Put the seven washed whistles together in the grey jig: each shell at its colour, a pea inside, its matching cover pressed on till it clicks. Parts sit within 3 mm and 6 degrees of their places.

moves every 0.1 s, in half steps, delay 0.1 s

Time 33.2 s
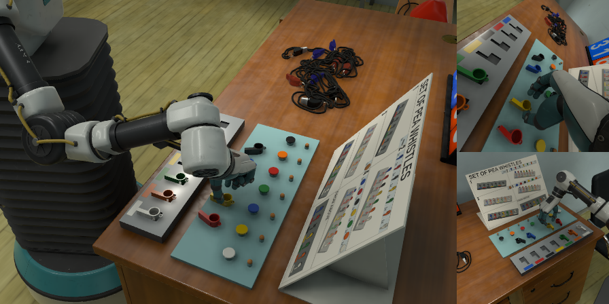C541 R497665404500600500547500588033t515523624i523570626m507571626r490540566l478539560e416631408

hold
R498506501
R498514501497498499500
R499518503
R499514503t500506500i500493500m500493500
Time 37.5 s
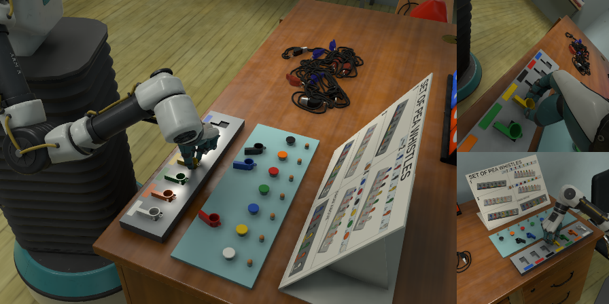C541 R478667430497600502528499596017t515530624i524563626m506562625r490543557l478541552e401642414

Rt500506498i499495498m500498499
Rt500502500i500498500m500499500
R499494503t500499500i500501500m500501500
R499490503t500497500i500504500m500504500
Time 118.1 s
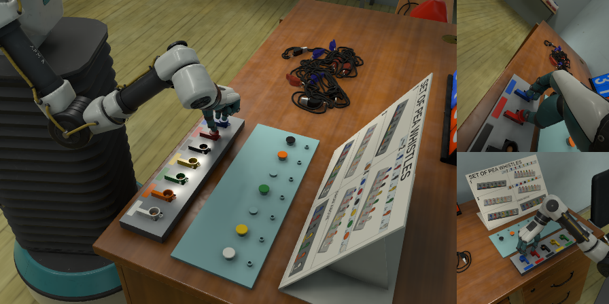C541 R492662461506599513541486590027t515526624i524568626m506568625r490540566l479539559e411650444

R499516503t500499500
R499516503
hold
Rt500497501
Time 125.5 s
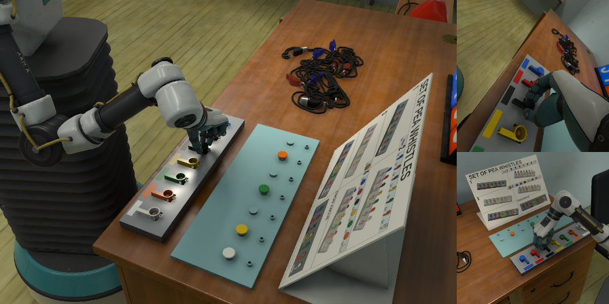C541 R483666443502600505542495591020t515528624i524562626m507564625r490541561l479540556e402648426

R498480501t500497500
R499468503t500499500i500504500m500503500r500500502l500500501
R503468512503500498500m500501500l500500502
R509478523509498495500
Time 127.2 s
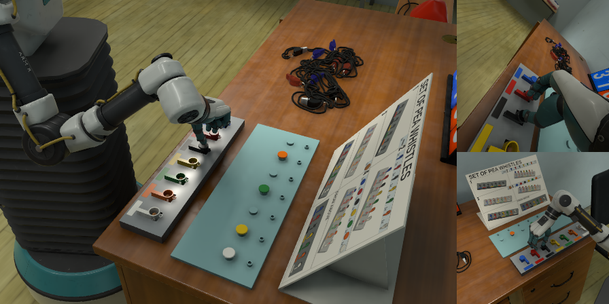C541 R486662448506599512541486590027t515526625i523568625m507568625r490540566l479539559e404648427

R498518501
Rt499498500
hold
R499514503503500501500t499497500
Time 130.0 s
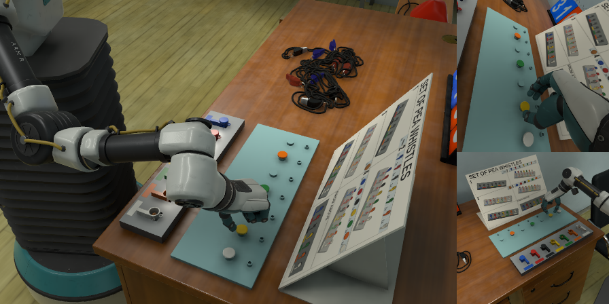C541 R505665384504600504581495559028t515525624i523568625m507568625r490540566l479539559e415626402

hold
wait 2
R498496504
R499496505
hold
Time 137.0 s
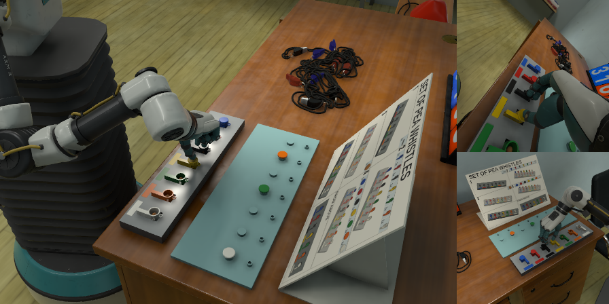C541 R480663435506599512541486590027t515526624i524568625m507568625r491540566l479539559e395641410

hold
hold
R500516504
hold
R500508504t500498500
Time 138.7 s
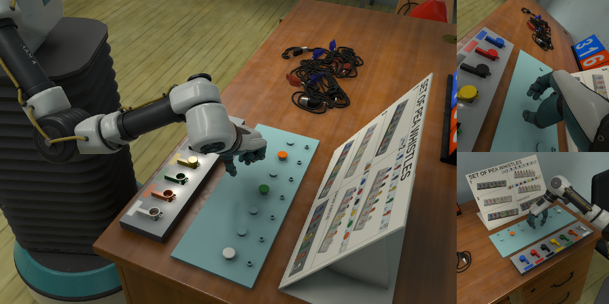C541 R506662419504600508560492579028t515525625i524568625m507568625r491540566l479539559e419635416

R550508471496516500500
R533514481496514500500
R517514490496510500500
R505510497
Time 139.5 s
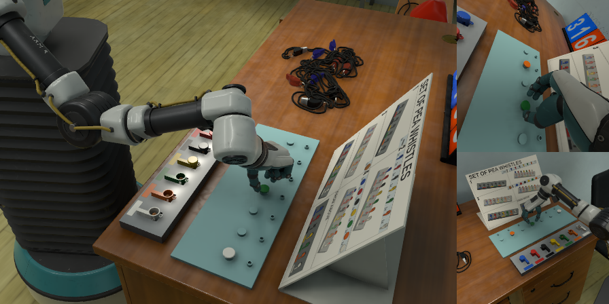C541 R518666412503600504570495571028t515525625i524568625m507568625r491540566l479539559e429629420

R498504501500504500500
R498514501502506499500
R498518501
R498516501
R498510501
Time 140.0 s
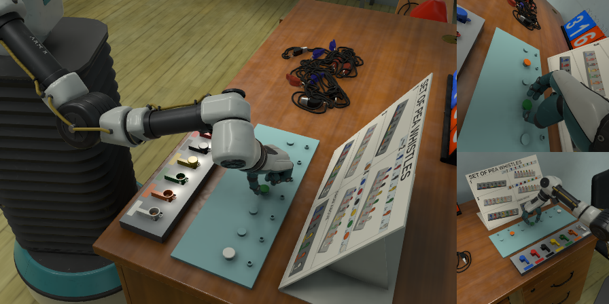C541 R518668412503600504572495569028t515525625i524568625m507568625r491540566l479539559e428630420

R497504502t500506500i500495500m499496500
R498500504499498498500
R498498504499496498500t500506500i500495500m500496500
Rt500501500m500496500
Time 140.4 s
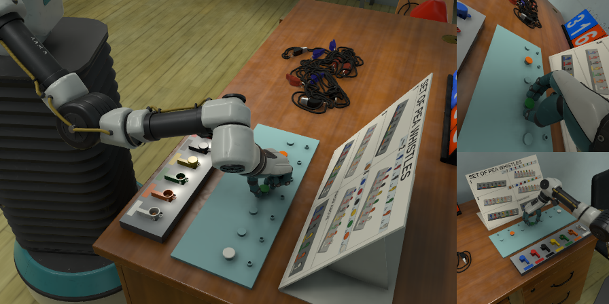C541 R518670412504600504571494570021t515529625i524565625m506565625r491540566l479539559e428630421

R498496501t500502499i499499500m500501500
R498496501t501506498i499498499m500499499r500501499l500500499
R498494501r500500498l500500498
R497480502500498500500i500497499r500500497l500500497
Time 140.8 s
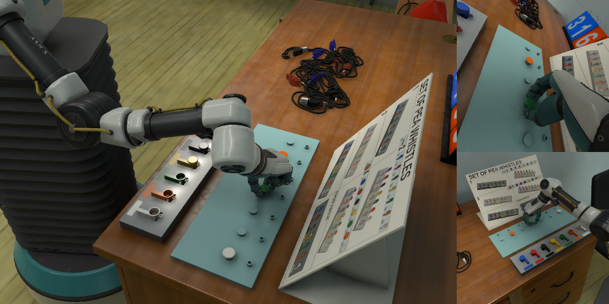C541 R518670412504600504570494571019t515530624i524564626m506564625r491540565l479539559e428630421

R490464503500496500500t500504499
R471454505500492500500r499501498l500501498
R442458508500486500500r499501498
R415470510500482500500
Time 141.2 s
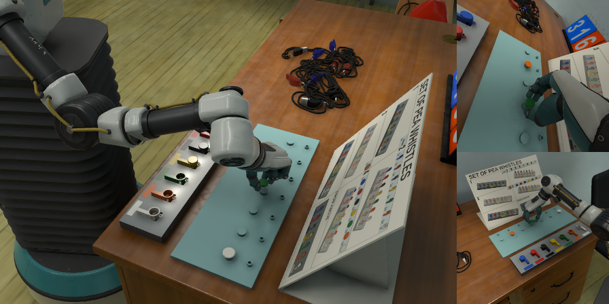C541 R516665412504600504568494573018t515531624i524564625m506564625r490540562l479540556e427630419

R396484512500480500500
R386492515501480502500
R386496518501480502500
R390498518501480502500
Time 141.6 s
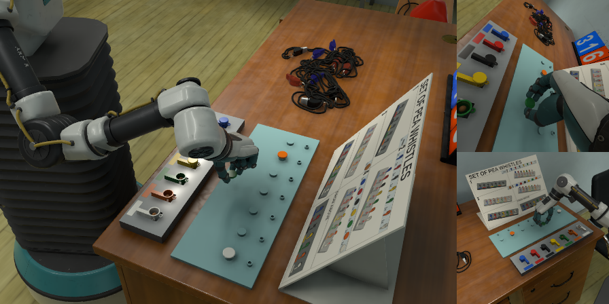C541 R497661414504600504559495581018t515531624i524564625m506564625r490541561l479540555e409635409

R399498517501480502500
R417502513501482502500
R439506510501484502500
R465508507501488502500
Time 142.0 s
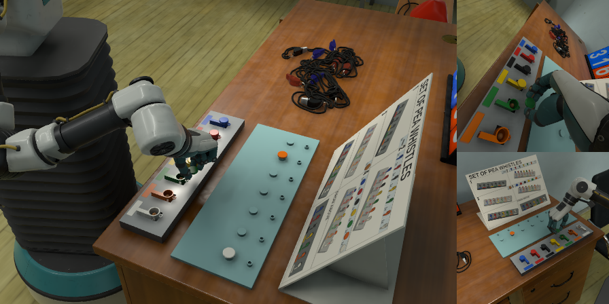C541 R477662417503600504547495588018t515531624i524564625m506564625r490541561l479540555e390631396

R481508504501492502500
R492506502
R494502501
hold
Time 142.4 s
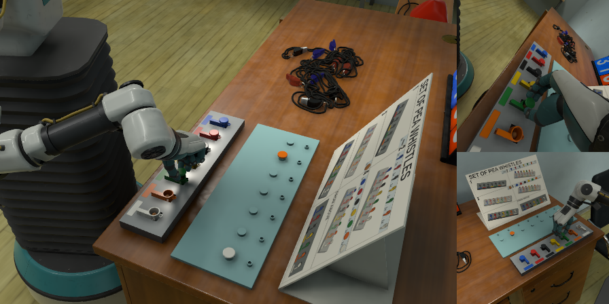C541 R472664418502600504542495591018t515531624i524564625m506564625r490541561l479540555e386629393

hold
hold
R500500500
R500502500
R500504500
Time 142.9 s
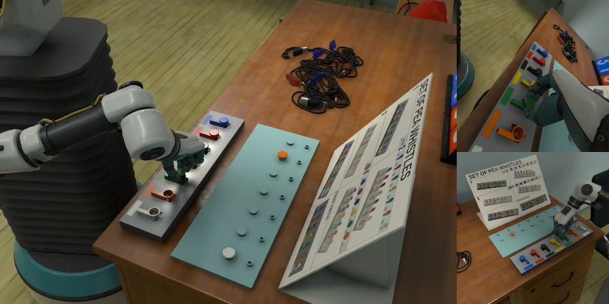C541 R472664417502600505542495591018t515531624i524564625m506564625r490541561l479540555e385628393

R498502501
R498502501
R498502501t501503500
R499500503t500501500i500499500m500499500
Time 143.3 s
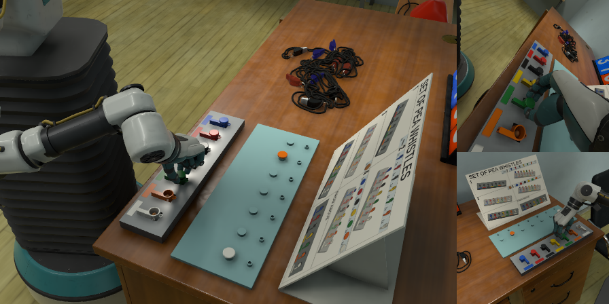C541 R472665417502600505542495591018t515531624i524564625m506564625r490541561l479540555e385629393

Rt500499500i500501500m500501500
R499494503t500497500i500504500m500504500
R498492501t500497500i500504500
R498480501t500497500
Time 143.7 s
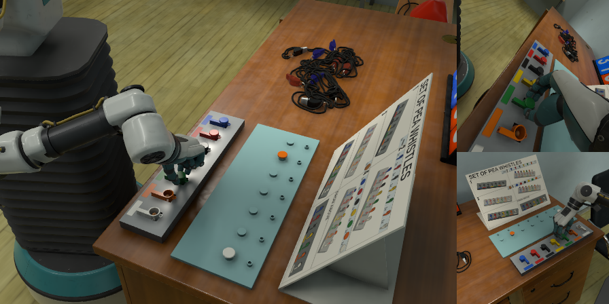C541 R472666417502600505542495591021t515529625i524565625m506565625r490541561l479540555e385629394

R499470503502500499500r500500502l500500502
R504470514505500497500t500498500l500499503
R507478524509500495500i499500500r500500502
R510488529510498494500r500500502l501499502
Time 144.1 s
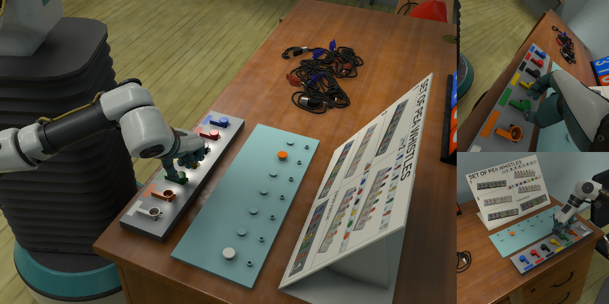C541 R472661418502600506542494591027t515526625i524568625m506568625r490541563l478540557e385627391

R510496524510498494500r500500502
R505498516507500496500r500500502
R501498509l500500501
hold
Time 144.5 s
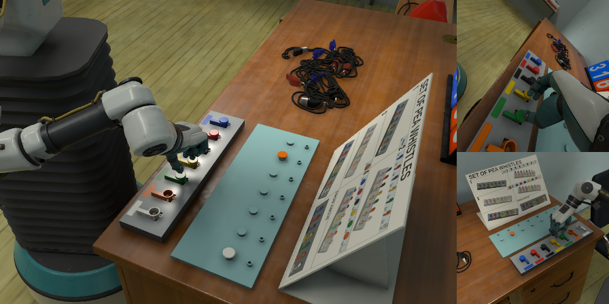C541 R474660422506599512541486590028t514525625i523568625m506568625r490540565l479539559e386628393

hold
hold
R499504503
R499510503501500502500
R499514503
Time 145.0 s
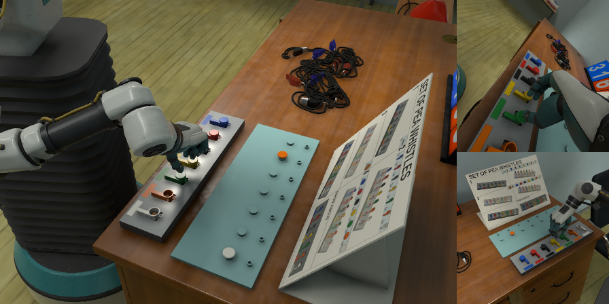C541 R474661423506599513541486590028t514525625i523568625m506568625r490540566l478539560e386629393

R500514500
R498514501
R498518501t500499500
hold
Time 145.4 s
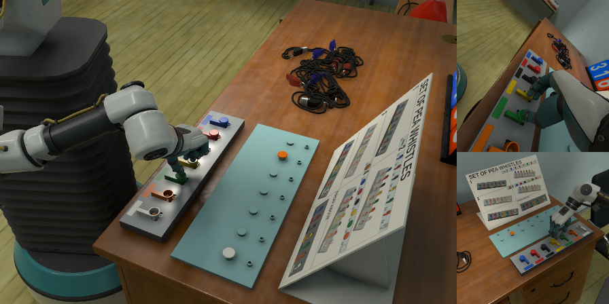C541 R474663423505599513541486590026t515527624i523568625m506568625r490540566l479539560e386630394

Rt501497501
hold
hold
Rt500495502
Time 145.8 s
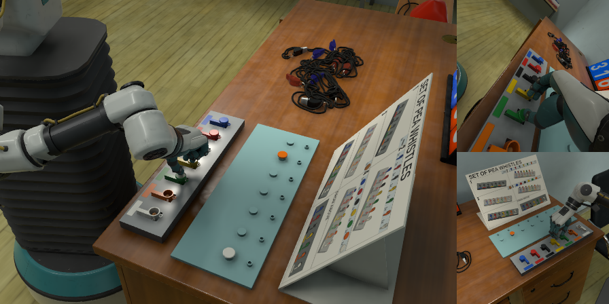C541 R474663422505599512541487590025t515528623i523568625m506568625r490540566l478539560e386630395

R500508504
R500494504
R507488505502502499500t500495501
R522490510500506500500t501495501
R541492515498510501500t500500499
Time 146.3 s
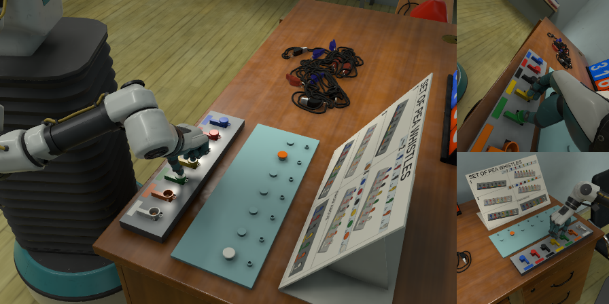C541 R475662423505599512541487590029t515524625i523568625m506568625r490540566l479539560e387630394

R559496521498512501500t500502499
R576496527497514502500t500503499
R592496530496514500500
R598494533496514500500
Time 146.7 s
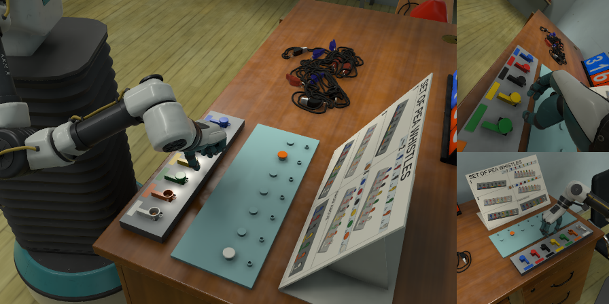C541 R486662426505599511549488587029t515524624i523568625m506568625r490540566l479539560e399638407

R601496534497514502500
R599496535497516502500
R600496532494516501500
R597496531493516500500
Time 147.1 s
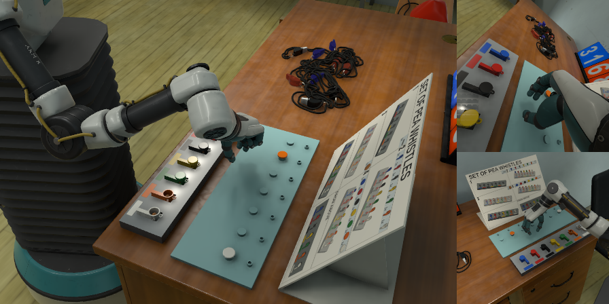C541 R506662433504599509557490581028t515525624i523568625m506568625r490540566l479539560e419639425

R594496531495514499500
R580502525496514500500
R560508520496514500500
R538514513496512500500
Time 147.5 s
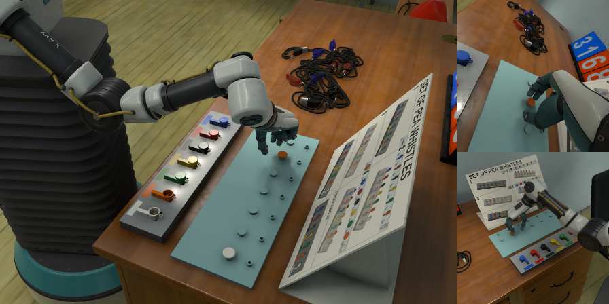C541 R525662438503600506565493576028t515525624i523568625m506568625r490540566l479539560e435631437

R520514507497510499500
R507512500
hold
hold
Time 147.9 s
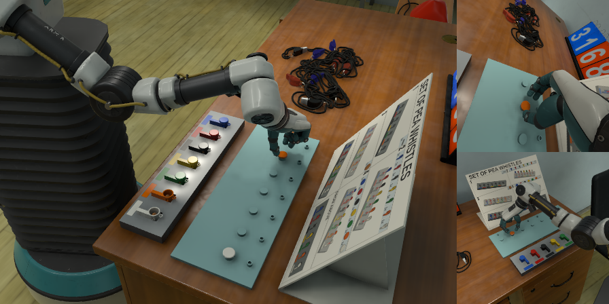C541 R531665440503600504570495571028t515525624i523568625m506568625r490540566l479539560e439628441

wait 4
R498496501
hold
hold
R498506501499502498500
R498514501499506498500
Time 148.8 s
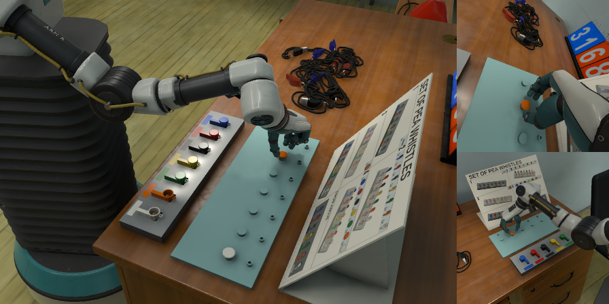C541 R531666440503600504570495571028t515525624i523568625m506568625r490540566l479539560e439628441

R499518503
R499514503
R499510503
Rt500504500i500495500m500496501
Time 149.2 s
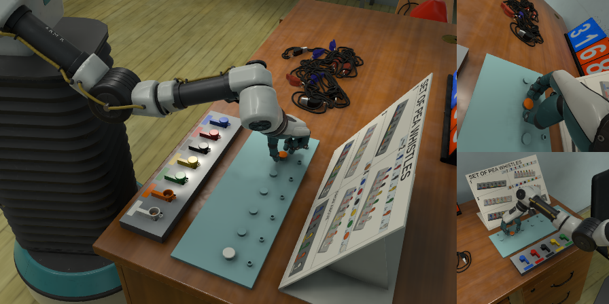C541 R531670440504600504572495569028t515525624i523568625m506568625r490540566l479539560e438629441

R497500502500498500500
R497496502500496500500t500504500i500495500m500496500
R498496501500496500500t500504500i500495500m500495500
Rt500501500i500499500m500499500
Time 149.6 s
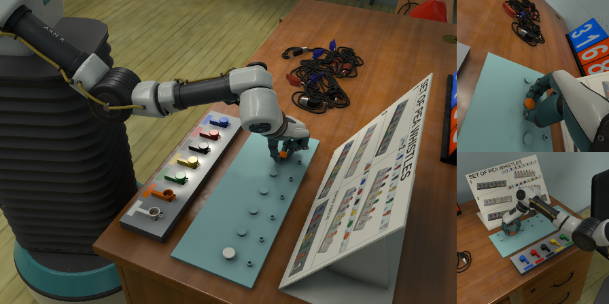C541 R531670440504600504571495571020t515528624i524564626m506564625r490540566l479539560e438629441

Rt500504499i500498499m500498499r500500499l500500498
R497494502m500499499r500500497
R496482500t500506499i500496499m500497499l501500497
R492468498498498501500t500505499r500500497
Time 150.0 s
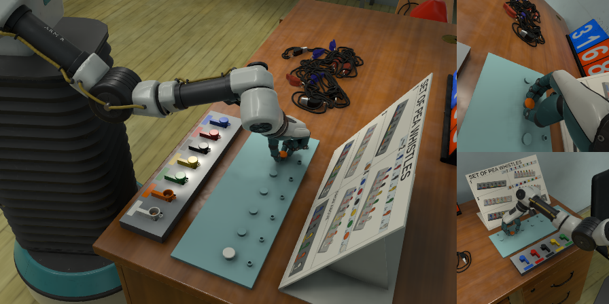C541 R531670440504600504570495571019t515529624i524563625m506563625r490540564l478539558e438629441

R475456489500494500500r500501498l501501498
R455456478500490500500r500501498
R430470464500488500500
R418482458500488500500
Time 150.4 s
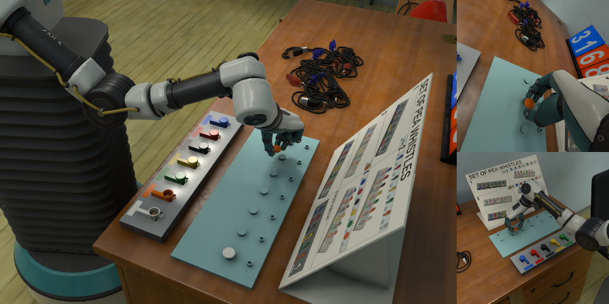C541 R525663436504600504567495574018t515529624i524562626m506562625r490541561l479540556e436630438

R410492453501488502500
R407496452501488502500
R407498452501486502500
R407498452500486500500
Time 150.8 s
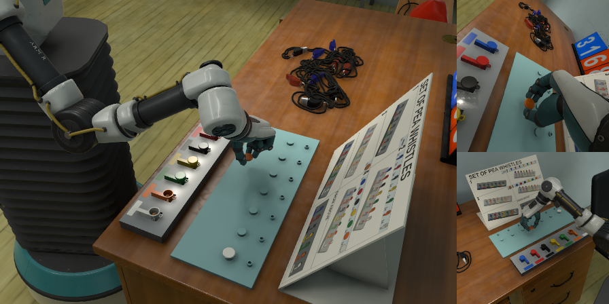C541 R507662427503600504561495579018t515529624i524562626m506562625r490541561l479540556e422637425

R407496452500488500500
R408496454501488502500
R409498451501488502500t502505499i499497499l500500499
R409498451501488502500
